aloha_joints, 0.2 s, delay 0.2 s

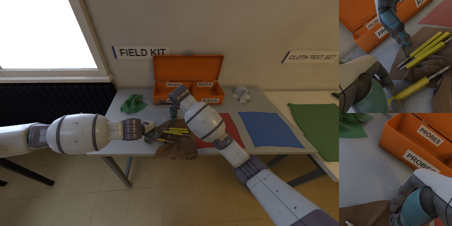R joints 61 17 -41 97 23 -96 41, 734 -27 843, -24 0 -97, 97 0 -24, 5, tips 21 45 153, 30 70 155, 6 71 155. L joints 89 51 -96 123 28 -64 74, 607 108 825, -1 0 -100, -98 22 1, 1, tips 25 -41 134, 27 -70 136, 8 -56 78. Torso joints 481. Base. Head 0 45. Camera 196 0 1447, 71 0 -71, 0 -100 0
[1.555, 0.893, -1.669, 2.142, 0.491, -1.120, 1.299, 0.01, 0.025, -0.041, 0.134, 0.027, -0.070, 0.136, 0.008, -0.056, 0.078, 1.060, 0.300, -0.716, 1.685, 0.396, -1.677, 0.723, 0.04, 0.021, 0.045, 0.153, 0.030, 0.070, 0.155, 0.006, 0.071, 0.155, 0.481, 0.000, 0.000, 0.000, 0.001, 0.786]

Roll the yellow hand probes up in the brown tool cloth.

[1.555, 0.913, -1.666, 2.141, 0.497, -1.103, 1.283, 0.00, 0.026, -0.046, 0.132, 0.028, -0.065, 0.134, 0.008, -0.056, 0.078, 1.060, 0.300, -0.717, 1.682, 0.395, -1.677, 0.722, 0.06, 0.021, 0.045, 0.153, 0.030, 0.073, 0.156, 0.005, 0.070, 0.155, 0.481, 0.000, 0.000, 0.000, 0.001, 0.786]
